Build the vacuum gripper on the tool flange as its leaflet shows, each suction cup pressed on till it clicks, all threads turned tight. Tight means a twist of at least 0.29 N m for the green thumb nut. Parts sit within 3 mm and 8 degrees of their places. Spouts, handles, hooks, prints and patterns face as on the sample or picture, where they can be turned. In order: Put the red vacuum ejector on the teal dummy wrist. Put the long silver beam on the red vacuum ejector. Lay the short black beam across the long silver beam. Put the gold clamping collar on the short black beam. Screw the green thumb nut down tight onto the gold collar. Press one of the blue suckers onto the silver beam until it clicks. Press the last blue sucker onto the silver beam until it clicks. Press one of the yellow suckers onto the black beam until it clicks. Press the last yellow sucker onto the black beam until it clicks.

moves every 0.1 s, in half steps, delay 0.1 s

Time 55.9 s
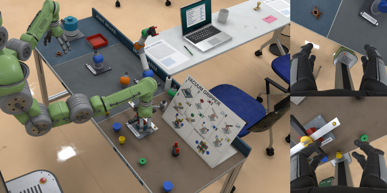C544 R525816523500600501514501401079t518450647i518545647m482542647r482457647e454759493 L398804662502600501588499452126t518574647i518426647m482426647r482574647e368760592

R497544404498494500500t500508500i500489500m500488500r500512500
R499544407500494500500t500508500i500488500m500488500r500512500
R498548411500494500500t500508500i500488500m500495500r500505500
R500550419498494500500t500511500i500494500m500495500r500506500
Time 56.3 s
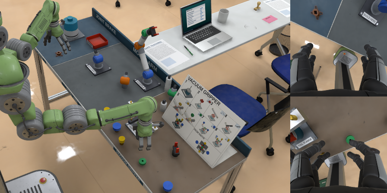C544 R525824506500600501518501402059t518459647i518534647m482530647r482469647e451764486 L398804662502600501588499452126t518574647i518426647m482426647r482574647e368760592

R499548448t500512500i500495500
R499542479500498500500t500503499i500493498m500493498r500507498
R499524496t500513496i500477493m500478493r500522493
R498508500t500502499i500498499m500498499r500502499
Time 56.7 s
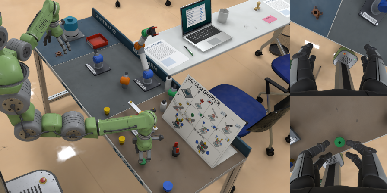C544 R525834497500600500520500402040t518469647i518525646m482525646r482475646e450768481 L398803662502600501588499452126t518574647i518426647m482426647r482574647e368760592

Rt500513498i500488497m500488497r500512497
Rt500498502i500512503m500512503r500489503
Ri500509502
hold
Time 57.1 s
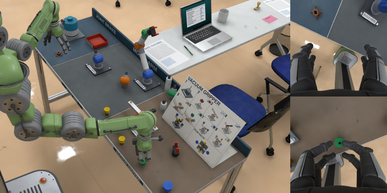C544 R526835497500600500520500402026t518477646i518519645m482519645r482481645e450769481 L398804662502600501588499452126t518574647i518426647m482426647r482574647e368760592

Rm500505501r500495501
hold
hold
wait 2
R503510495
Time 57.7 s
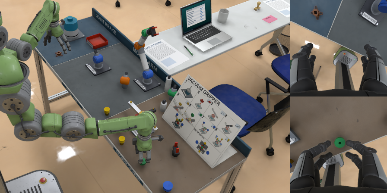C544 R526835497500600500520500402037t518473647i518526646m482527646r482474646e450769481 L398804662502600501588499452126t518574647i518426647m482426647r482574647e368760592

R508522492
R507532496
R502534499
R499526498
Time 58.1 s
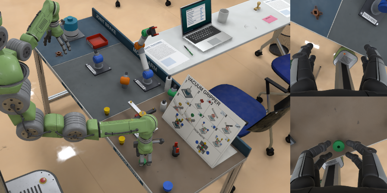C544 R527841496500600500520500402037t518473647i518526646m482527646r482474646e452770481 L398804662502600501588499452126t518574647i518426647m482426647r482574647e368760592

R497516497
R499506498
R498502500
hold
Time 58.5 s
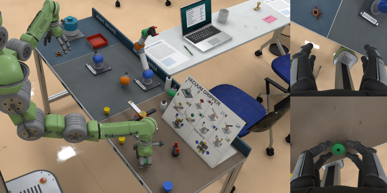C544 R527843496500600500520500402037t518473647i518526646m482527646r482474646e452771481 L398804662502600501588499452126t518574647i518426647m482426647r482574647e368760592

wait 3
Rt500506500i500495500m500495500r500505500
Rt500511500i500489500m500489500r500511500
Rt500511500i500488500m500489500r500511500
Rt500503499i500496499m500496499r500504499
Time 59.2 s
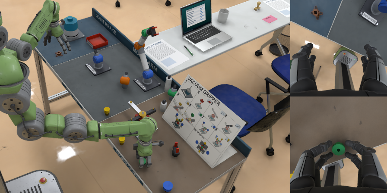C544 R527843496500600500520500402028t518479647i518523646m482523646r482478647e452771481 L398804662502600501588499452126t518574647i518426647m482426647r482574647e368760592

Rt500506498i500492497m500492497r500508497
Rt500508496i500488495m500488495r500513495
R499492498t500509497m500488496
R499480498t500507498
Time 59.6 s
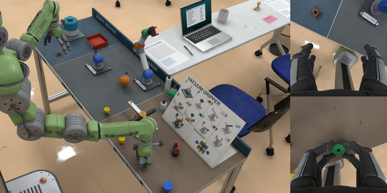C544 R527843496500600500520500402014t519486645i518515645m482516645r482484645e452771481 L398804662502600501588499452126t518574647i518426647m482426647r482574647e368760592

R498462510500496500500t500506498
R497444528500488500500
R496436549500478500500
R496442565500470500500
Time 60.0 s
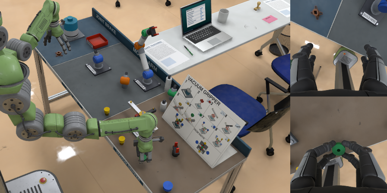C544 R527836498500600500524500403013t519486646i518515645m482515645r482484646e451769482 L398803662502600501588499452126t518574647i518426647m482426647r482574647e368760592

R498446576500466500500
R497448578500464502500
R497448580500464502500
R497448580500464500500
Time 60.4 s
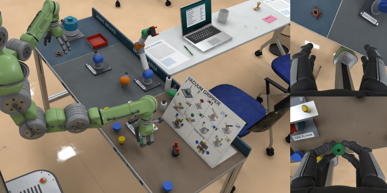C544 R526823516500600499550500413013t519486646i518515645m482515645r482484646e454760491 L398804662502600501588499452126t518574647i518426647m482426647r482574647e368760592

R497448578500464500500
R496448575500464500500
R495448577502464500500
R495448577502464500500
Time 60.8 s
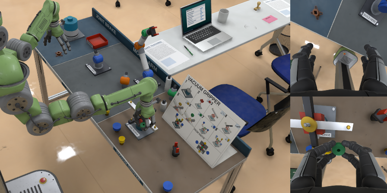C544 R526812533500600499571499430013t519486646i518515645m482515645r482484646e457752500 L398804662502600501588499452126t518574647i518426647m482426647r482574647e368760592

R498450576502466500500e517462546
R498450574500466500500e521470547 Le501500502
R497464561500470500500e516480541 Le501496502
R497492538502482500500
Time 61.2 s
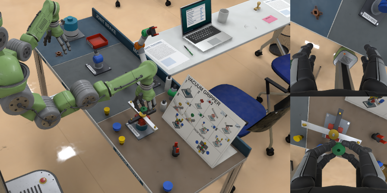C544 R525803548500600499585500448013t519486646i518515645m482515645r482484646e460746507 L398804662502600501588499452126t518574647i518426647m482426647r482574647e368760592

R498510518502492500500
hold
hold
hold
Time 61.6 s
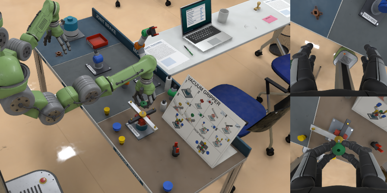C544 R525803554500600499590500456013t519486646i518515645m482515645r482484646e461745511 L398804663502600501588499452126t518574647i518426647m482426647r482574647e368760592

hold
hold
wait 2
R497516495
R497532495500498498500
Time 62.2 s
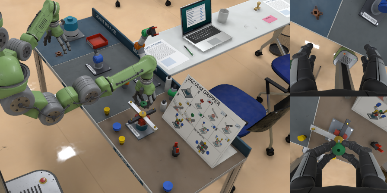C544 R525803554500600500590500456013t519486646i518515645m482515645r482484646e461745511 L398804662502600501588499452126t518574647i518426647m482426647r482574647e368760592

R499538496
R499532498
R499524498
R499518498
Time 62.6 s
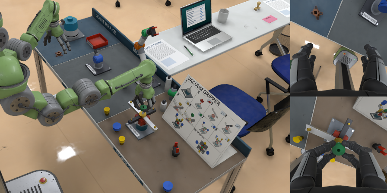C544 R525810554500600500590500456013t519486646i518515645m482515645r482484646e461749510 L398804662502600501588499452126t518574647i518426647m482426647r482574647e368760592

R499512498
R499510498
hold
R499500498
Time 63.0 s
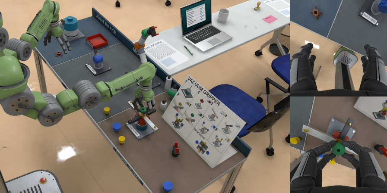C544 R525814554500600500590500456013t519486646i518515645m482515645r482484646e461751510 L398804662502600501588499452126t518574647i518426647m482426647r482574647e368760592

hold
hold
hold
R499498498502516500500t499507497i501487495m501488496r501514495
R499498498502534500500t499509496i501484493m501485494r501517493
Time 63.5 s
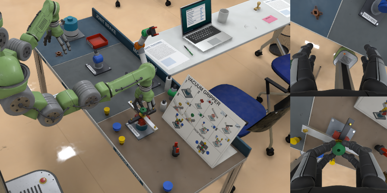C544 R525814554500600500589500455013t519486645i518515645m482516645r482485646e461751510 L398804662502600501588499452126t518574647i518426647m482426647r482574647e368760592

R499496498500554500500t499510496i501484493m501484494r501517493
R499496498500570500500m501484494r501517493
R497496497500586500500i501484494m501484494r501517493
R497496497500598500500t500509496i501484493m501484493r501517492
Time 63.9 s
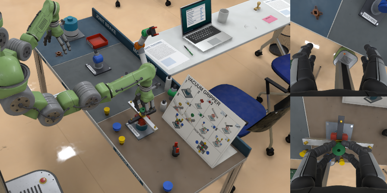C544 R525814554500600500562500421012t518487645i518515645m482515645r482485645e461753510 L398804662502600501588499452126t518574647i518426647m482426647r482574647e368760592

R497496497500604500500i501484493m501484493r501517492
R497496497500606498500
R497496497500606498500
R497496497500606500500
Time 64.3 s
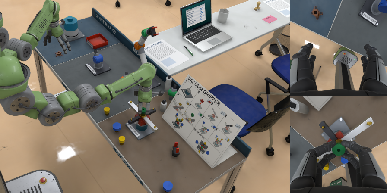C544 R525814554501600500490500400012t519487645i518515645m482515645r482485645e461756510 L398804662502600501588499452126t518574647i518426647m482426647r482574647e368760592

R497496497502606500500
R497496497502606500500
R496496499500606500500
R498496500500606500500
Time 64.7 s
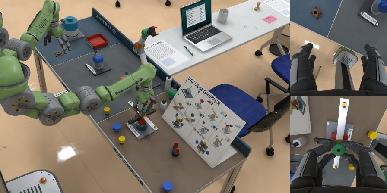C544 R525814554500600501423500437012t519487645i518514645m482515645r482485645e461759510 L398804662502600501588499452126t518574647i518426647m482426647r482574647e368760592

R498496500500606500500
R496496499500606500500
R498496500500606500500
R498496500500606500500
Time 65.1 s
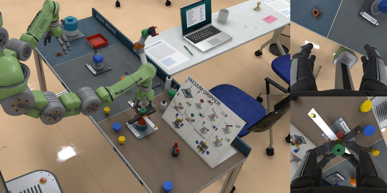C544 R525814554500600500402500519012t519487645i518514645m482515645r482485645e461761511 L398804662502600501588499452126t518574647i518426647m482426647r482574647e368760592

R498496500500606500500
R498496500500606500500
R499496498502606499500
R499496498502606499500i501484493m501485494r501517493
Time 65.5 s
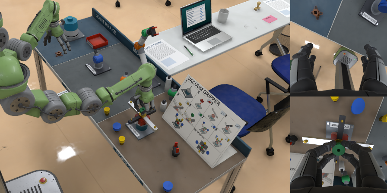C544 R525814554500600500444500583012t519487645i518514645m482514645r482485645e461763511 L398804662502600501588499452126t518574647i518426647m482426647r482574647e368760592

R499496498500606500500
R498496500500606500500
R498496500500606500500
R499494498502606500500i501485494m501485494r501517493
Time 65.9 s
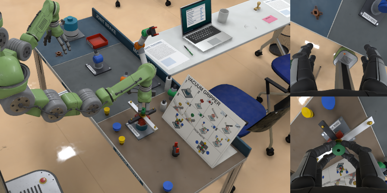C544 R525815554500600500509500600012t519487645i518514645m482514645r482485645e461764511 L398804662502600501588499452126t518574647i518426647m482426647r482574647e368760592

R499494498502606500500
R499496498500606500500i501485494m501485494r501518492
R499496498500606498500i501485493m501485494r501518492
R499494498500606498500i501485493m501485494r501518492
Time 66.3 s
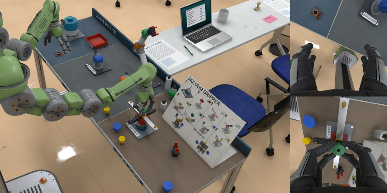C544 R525814554500600500577500564012t519487645i518514645m482514645r482485645e462764511 L398804662502600501588499452126t518574647i518426647m482426647r482574647e368760592

R499494498502606500500i501485494m501485494r501517493
R499496498502598500500t499509496i501484493m501485493r501518492
R499494498500562498500i501485493m501485493r501517492
R497494497500524498500i501485493m501485493r501517492
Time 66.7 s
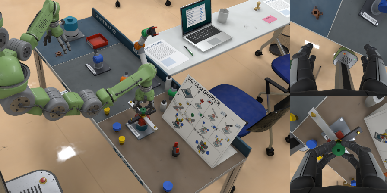C544 R525815554500600500600500497012t519487645i518514645m482515645r482485645e462765511 L398804662502600501588499452126t518574647i518426647m482426647r482574647e368760592

Ri501485494m501485494r501517493
R499494498500500500500i501484493m501485493r501518492
Ri501485493m501484493r501517492
Ri501485493m501485493r501517492
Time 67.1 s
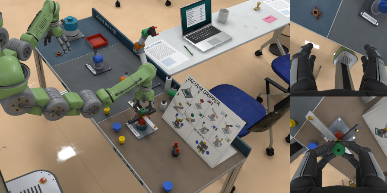C544 R525815554500600500600500492012t519487645i518514645m482515645r482485645e462765511 L398804662502600501588499452126t518574647i518426647m482426647r482574647e368760592

R497498497i501485493m501485493r501517492
Ri501485494m501485494r501517493
Ri501485494m501485494r501517493
Ri501485494m501484494r501517493
Ri501484494m501484494r501517493
Ri501484493m501484493r501517492
Ri501484493m501484493r501517492
Ri501484493m501484493r501517492
Rt499508497i501485494m501485494r501516494
R499496498500496500500t500504498i501493497m501493497r501508497
R499496498500488500500t500499500i500500501m500500501r500500501
R499494498500470500500i500501500m500501500r500499500
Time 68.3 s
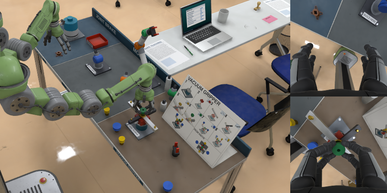C544 R525815554500600500600500495013t519486645i518515645m482515645r482484646e462765511 L398804662502600501588499452126t518574647i518426647m482426647r482574647e368760592

R499496498500450500500t500499500i500501500m500502500r500499500
R499498498500428500500t500498500i500502499m500502499r500499499
R499496498500408500500t500497499i500503499m500503499r500498499
R497496497500396500500t500496500m500503500r500498499
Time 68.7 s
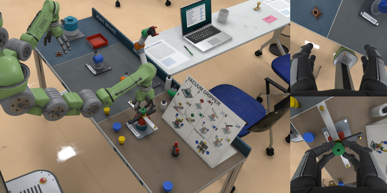C544 R525814554501600500589499545018t519484645i518518645m482518645r482481646e462765511 L398804662502600501588499452126t518574647i518426647m482426647r482574647e368760592

R497498497500392500500i500502500m500503500
R499500496500392500500m500501500
R499500496500392500500m500501500
R497500497500394500500t500499501i500501501m500500501r500500501
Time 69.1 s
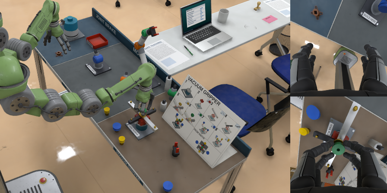C544 R525814554501600500539499592023t519481645i518519645m482520645r482480645e461764511 L398804662502600501588499452126t518574647i518426647m482426647r482574647e368760592

R497498497500394500500t500498501i500502501m500501501r500499501
R499496498498392500500i500502501m500501501r500498501
R499498498498392500500t500498501
R499500498500394500500i500501500m500501500
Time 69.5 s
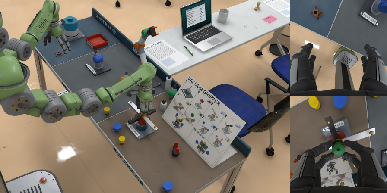C544 R525814554501600500462500592026t519479646i518521646m482521646r482479646e461763511 L398804662502600501588499452126t518574647i518426647m482426647r482574647e368760592

R499498498500392500500i500501500
R499498496500392500500
R499498498500392500500
R497498497500392500500
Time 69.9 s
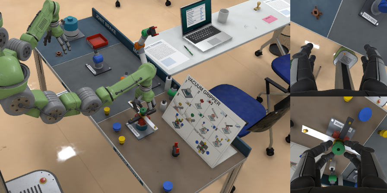C544 R525814554500600500404500528028t519478647i518522646m482522646r482478646e461761511 L398804662502600501588499452126t518574647i518426647m482426647r482574647e368760592

R497498497500392500500
R499498496500392500500
R499498496500392500500
R499498498500394500500
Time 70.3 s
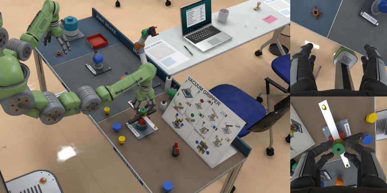C544 R525814554500600500409500459028t519478647i518522646m482522646r482478646e461760510 L398804662502600501588499452126t518574647i518426647m482426647r482574647e368760592

R499498498500394498500
R499498498500394498500
R497500497500392500500
R499498498500392500500
